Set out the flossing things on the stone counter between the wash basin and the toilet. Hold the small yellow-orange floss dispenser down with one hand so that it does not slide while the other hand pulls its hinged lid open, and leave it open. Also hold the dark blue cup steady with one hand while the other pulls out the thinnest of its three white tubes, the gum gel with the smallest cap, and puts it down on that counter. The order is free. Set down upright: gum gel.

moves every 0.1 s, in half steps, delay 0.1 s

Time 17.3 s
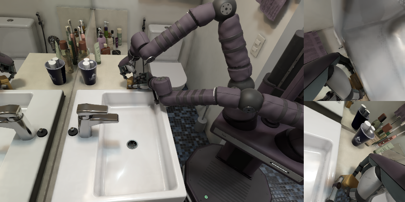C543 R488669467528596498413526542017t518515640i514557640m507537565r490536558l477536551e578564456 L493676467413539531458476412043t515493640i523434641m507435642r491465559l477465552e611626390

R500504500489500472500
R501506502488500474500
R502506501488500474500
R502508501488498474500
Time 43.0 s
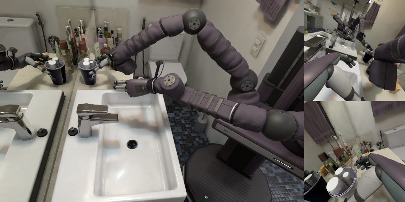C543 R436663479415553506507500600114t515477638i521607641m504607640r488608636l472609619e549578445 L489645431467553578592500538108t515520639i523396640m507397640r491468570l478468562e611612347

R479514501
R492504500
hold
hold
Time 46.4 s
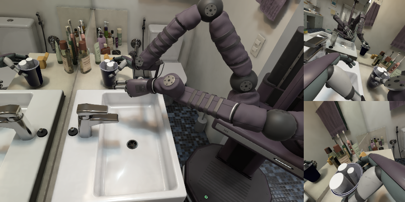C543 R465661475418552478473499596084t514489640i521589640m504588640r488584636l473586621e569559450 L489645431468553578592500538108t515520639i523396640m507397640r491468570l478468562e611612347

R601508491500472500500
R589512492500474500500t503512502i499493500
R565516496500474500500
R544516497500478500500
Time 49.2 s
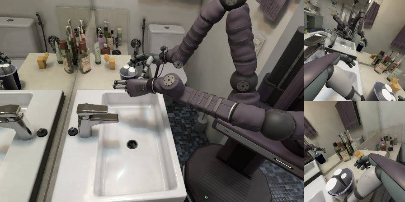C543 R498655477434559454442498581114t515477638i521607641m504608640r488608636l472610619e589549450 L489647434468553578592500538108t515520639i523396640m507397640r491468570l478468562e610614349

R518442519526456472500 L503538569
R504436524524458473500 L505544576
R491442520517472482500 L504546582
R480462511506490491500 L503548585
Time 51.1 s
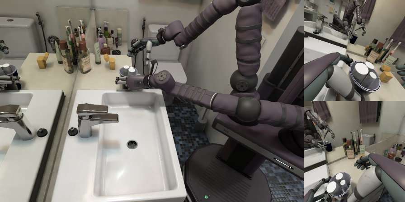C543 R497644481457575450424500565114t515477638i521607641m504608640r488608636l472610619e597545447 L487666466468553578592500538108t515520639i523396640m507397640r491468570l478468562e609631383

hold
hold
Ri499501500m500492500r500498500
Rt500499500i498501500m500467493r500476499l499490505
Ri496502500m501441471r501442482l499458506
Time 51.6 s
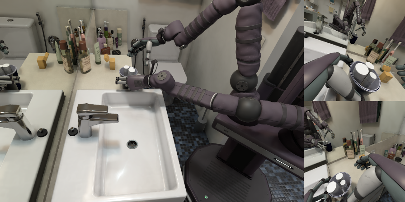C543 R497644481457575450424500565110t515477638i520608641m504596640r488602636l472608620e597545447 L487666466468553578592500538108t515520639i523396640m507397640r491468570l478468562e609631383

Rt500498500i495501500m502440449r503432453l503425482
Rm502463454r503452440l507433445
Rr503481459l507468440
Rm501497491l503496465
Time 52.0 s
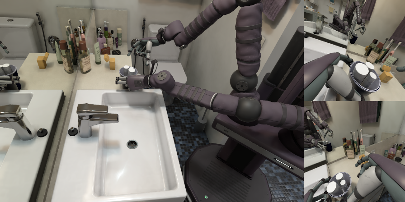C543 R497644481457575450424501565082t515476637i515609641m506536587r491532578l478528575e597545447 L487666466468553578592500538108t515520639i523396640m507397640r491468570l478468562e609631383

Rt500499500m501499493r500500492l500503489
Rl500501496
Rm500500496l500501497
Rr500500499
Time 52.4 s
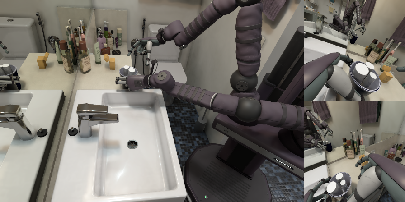C543 R497644481457575450424500565083t515475637i515609641m507535580r491532570l478532563e597545447 L487666466468553578592500538108t515520639i523396640m507397640r491468570l478468562e609631383

Rt500506502i500494500 Lt500495500i500506500m500505500
Rt500512503i500488500 Lt500494500
Rt500513502 Lt500494500i500506500m500505500
Rt500513501i500489500 Lt500494500i500506500m500505500
Ri500489500 Lt500493500i500506500m500505500
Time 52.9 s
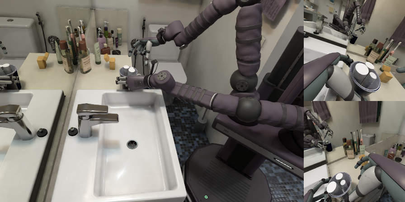C543 R497644481457575450424500565066t515486639i515598641m507535580r491532570l478532563e597545447 L487666466468553578592500538096t515513639i523403640m507402640r491468570l478468562e609631383

Ri500489500 Lt500494500i500506500m500505500
Ri500489500 Lt500494500i500506500m500505500
Rt499504498i500488500 Lt500500501i500501500m500505500
Rt500509499i500488500 Lt500501500m500505500
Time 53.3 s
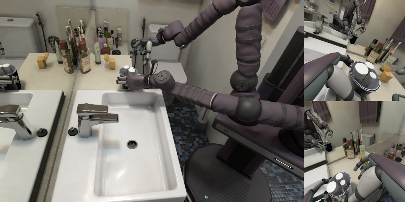C543 R497644481457575450424500565051t515493640i515584641m507535580r491532570l478532563e597545447 L487666466468553578592500538084t515507639i523407640m507409640r491468570l478468562e609631383

Rt500510500i500488500 Lm500505500
Rt500510500i500487500 Lm499500500
Rt500509500i500493500 Lt500495501i500503500m500501500
Rt500508500i500494500 Lt500491501i500505500m500503499r500499497l500500497
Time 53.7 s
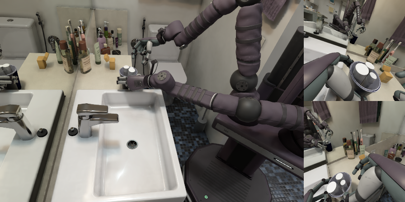C543 R497644481457575450424500565031t515505640i515568641m507535580r491532570l478532563e597545447 L487666466467553578592500538085t515509639i523407640m506411640r491468570l478468562e609631383

Rt500507500i500497500 Lt500488501i500506500m500505499r500500496
Rt500508500 Lt500489501r500500496l500500497
Rt500508500 Lt500489501i500507500m500506499r500499496l500499497
Rt500499500i500497499 Lr500499496l500499497
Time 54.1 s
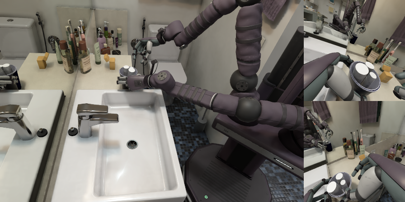C543 R497644481457575450424500565019t515515640i515564641m507535580r491532570l478532563e597545447 L487666466468553578592500538083t515507640i524408640m506412640r491468566l478468559e609631382

Rt500502499i500493498m500500498r500500498l500500499 Lm500506500l500499497
Ri500498499m499500500r501500500l501500500 Lt501489501r500499497l500499497
Rt500508499i500496499m500500499r500500499l500500499
Rt500503500i500504501m500500501r500500501l500500501 Lr500499497l500499497
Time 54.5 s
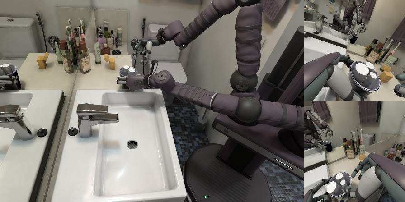C543 R497644481457575450424500565014t515518639i515560640m506535579r492532569l478532562e597545447 L487666466468553578592500538082t515507640i524408640m506412640r491466561l478467555e609631382

Rt500502500i500499500l499500500
Ri500503501r500500501l500500501 Lr500499497l499499498
hold
R501500498
R493512488i500501500
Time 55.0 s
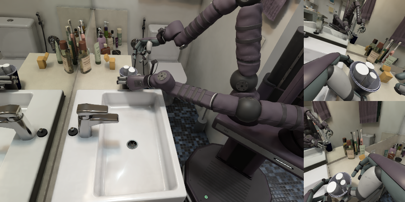C543 R497644481457575450424500565013t515521639i515562641m506535579r491532570l478532563e597545447 L487666466468553578592500538082t515507640i524408640m506412640r491465558l477465552e609631382

R483524479
R475536471501502502500
R473536468
R477536471
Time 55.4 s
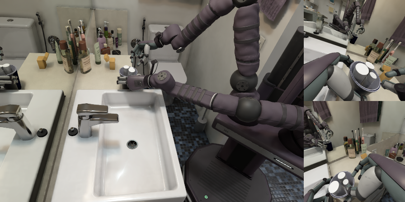C543 R493650477456575450425500566013t515521639i515563641m506535579r491532570l478532563e593547448 L487666466468553578592500538082t515507640i524408640m506412640r491465557l477465552e609631382

R482530475
hold
R498506493
hold
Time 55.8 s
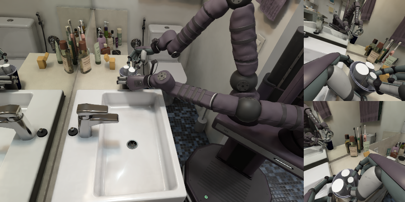C543 R491654474456575450425499566013t515521639i515563641m506535579r491532570l478532563e590548449 L487666466468553578592500538082t515507640i524408640m506412640r491465557l477465552e609631382

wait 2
Rt500504501i500495500
hold
Rt500504500i500495500
Rt500505500i500495500
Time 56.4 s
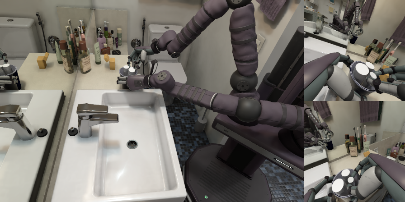C543 R491654474456575450425499566008t515525640i515559641m506535579r491532570l478532563e590548449 L487666466468553578592500538082t515507640i524408640m506412640r491465557l477465552e609631382

Rt500505500i500495500
Rt500501500i500498499
Rt500504498i500494497m500500499r500500499l500500499
Rt500508497i501491496m500500496r500500496l500500497
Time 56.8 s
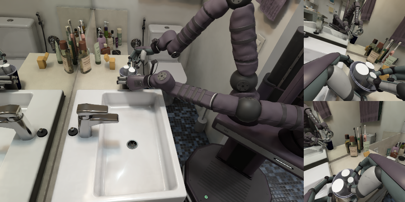C543 R491654474456575451425499566006t515526640i515557641m507535579r491532570l478532563e590548449 L487666466468553578592500538082t515507640i524408640m506412640r491465557l477465552e609631382

R502486499t501511497i501490496
R502466499m500500496r500500496l500500497
R502438501m500500496r500501496l500501497
R502414501498500499500m500500496l500501497
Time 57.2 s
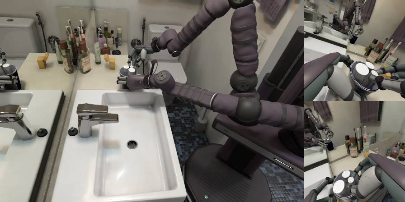C543 R491649474456575450425499566004t515527639i515556640m507535574r491533565l478532559e593547448 L487666466468553578592500538082t515507640i524408640m506412640r491465557l477465552e609631382

R502400501m500500496r500501497l500501497e552478474
R502394501m500500496r500501497l500501497
R501394504
R499396512m500501497r500501497l500501497
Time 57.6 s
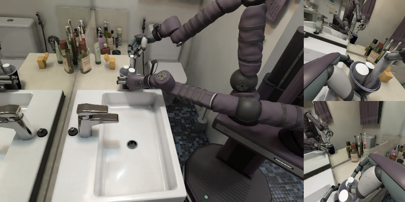C543 R490631474456575450425500566004t515527639i515556640m507535569r491534561l478533555e603543443 L487666466468553578592500538082t515507640i524408640m506412640r491465557l477465552e609631383

R495410534
R488434561m500501498r500501498l500501498 Li499507500m501505499r500499500l500499500
R481462582t500510498m500502498r500502498l499501499
R475484595
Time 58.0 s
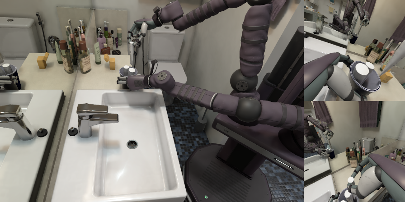C543 R488619483456575450425500566005t515527639i515556640m507537566r491535558l478534552e603543444 L487666466468553578592500538082t515507640i524408640m507412640r491464557l477464552e609631383

R470502598
R469514595
R469532589500502500500
R470550577
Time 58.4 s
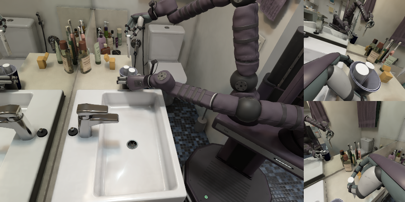C543 R483621501456575450425501566005t515527639i515556640m507538566r491537557l477535552e591548451 L487666466468553578592500538082t515507640i524409640m507412640r491464557l477464552e609631382

R477570556
R488586532
R497596512
R500600500
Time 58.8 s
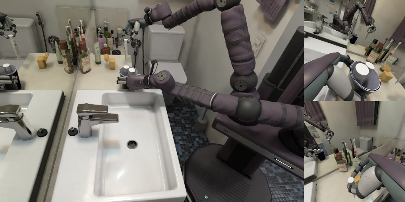C543 R479635508456575450425501566005t515527639i515556640m507538566r491537557l477535552e581555458 L487666466468553578592500538082t515507640i523409640m507412640r491464557l477464552e609631382

R501596496
R503584497
R504568499e476526521
R504550499
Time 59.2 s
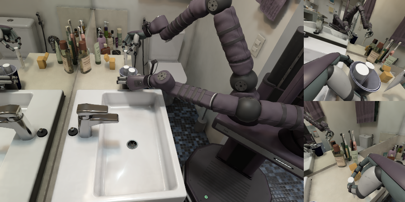C543 R479651508456575450425501566005t515527639i515556640m507538566r491537557l477535552e575560461 L487666466468553578592500538082t515507640i523409640m507412640r491464557l477464552e609631382

R502530501
R502514499
hold
hold
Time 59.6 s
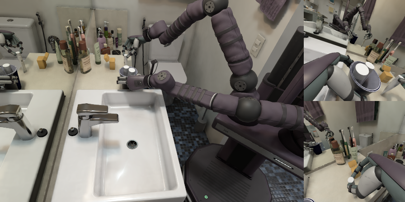C543 R479655508456575450425500567005t515527639i515556640m507538566r491537557l477535552e574561462 L487666466468553578592500538082t515507640i523409640m507412640r491464557l477464552e609631382

hold
Rt500507498i501493498l500501500 Lt501492501i499505500m500504500
Rt500503499i500498499l500501500 Lt500497500i500502500m500501500
Rt500499500i500501500l500499500 Lt500501500i500499500m500499500
Rt500497500i500503500l500499500 Lt500503500i500497500m500497500
Rt500495500i500505500 Lt500505500i500495500m500495500
Rt500486500i500514500m500498506r500498505l501498504 Lt500511500i500490500m500486500r500502505l501502504
Rt500489500i500511500m500497509r500496508l501498505 Lt500507500i500493500m500489500r500502506l501504507
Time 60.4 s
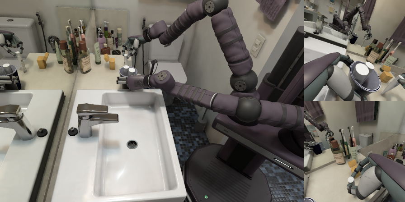C543 R479656508456575450425501567012t515523639i515561640m507538566r491536557l477534552e574561462 L487666466467553578592500538091t515512640i524404640m507407640r491464558l477464552e609631382

Rt500493500m500497509r500496508l500499507 Lr500502506l501503507
Rm500500507r500499507l500499506 Lr500501507l500501506
Rm500500505r500500505l500499505 Lm499500500r500502506l500500504
R504494501 L505496495r500501505
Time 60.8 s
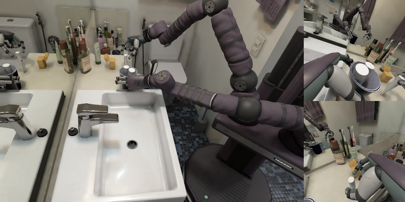C543 R479655508456575450425501567025t515513639i515570640m507535577r491533567l477532561e574561462 L487666466468553578592500538105t515518640i524398640m507398640r491467566l478468561e609631382

R512476511m500500502 L513482474
R523458523501500504500 L520464447
R538446530495504519500m500500501r500499501 L521448419
R553450528488508538500 L519440404
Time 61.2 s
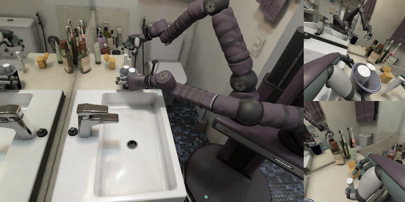C543 R482651510455574450426499567025t515513639i515570640m507535579r491533569l478532562e577559462 L488662460467553578592500539104t515517640i524398640m506398640r491467570l478468562e608627370

R575474515481514559500 L513438396500500500500
R594498496478520569500 L507438394
R596520457481524557500 L503444402e517446428
R583528418484526537500 L504450414e517446444
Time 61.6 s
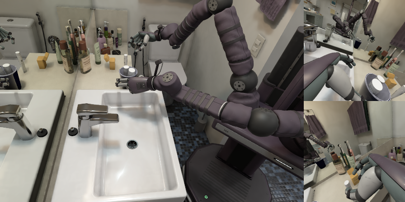C543 R493646512429549449435483574025t515513639i515570640m507535580r491532570l478532562e578560464 L490652442467553578592500539104t515517640i524398640m506398640r491467570l478468562e609618352

R556528387488522513500 L504462435500500500500
R535526375488518497500 L506472454
R517520380490514483500 L504486476
R505514394491510473500 L503492490
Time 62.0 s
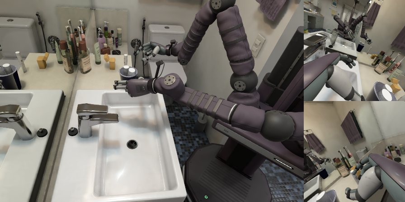C543 R502650493419539457448483584025t515513639i515570640m507535580r491532570l478532562e582554456 L490645431467553578592500539104t515517640i524398640m506398640r491467570l478468562e611613346

R500508421490506468500
R497504450492504469500
R498502475493504478500
hold
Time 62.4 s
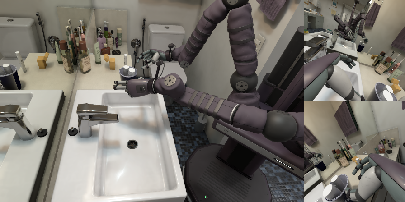C543 R502653480425550458450498587025t515513639i515570640m507535580r491532570l478532562e590548449 L490645430467553578592500539104t515517640i524398640m506398640r491467570l478468562e611612346

hold
hold
hold
Rt500499501i500502501m500500501
Rt500491502i501512502m499502513r500500506l500499502
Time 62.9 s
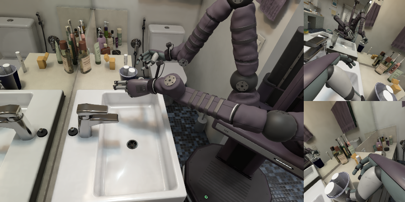C543 R501653479426552458451500587025t515513640i515571640m507535580r491532570l478532562e590548449 L490645430467553578592500539104t515517640i524398640m506398640r491467570l478468562e611612346

Rt500478502i503525502m498512537r499505530l500495518
Rt500470499i505533500m497552556r497530556l495511549
Rt500473496i505527498m498564544r496569557l491550559
Rt500483496m500551521r497571534l492577538
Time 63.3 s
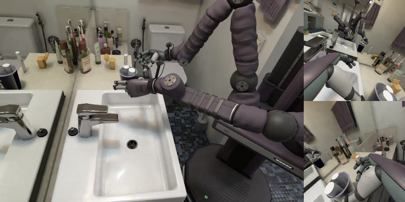C543 R501653480426552458451500587093t515483640i519604642m504578637r488560628l473542612e590548449 L490645430467553578592500539104t515517640i524398640m506398640r491467570l478468562e611612346

Rm501525502l497562509
Rm500515501r500519499l502534493
Rl503513494
hold
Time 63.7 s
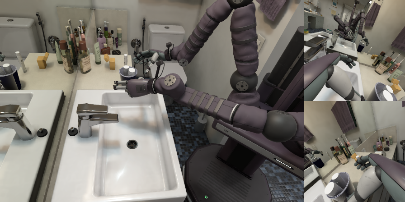C543 R501653480426552458451500587114t515476637i521609640m504608641r487609636l471609620e590548449 L490645430467553578592500539104t515517640i524398640m506398640r491467570l478468562e611612346

Rl501503498
hold
Rl500504498
hold
hold
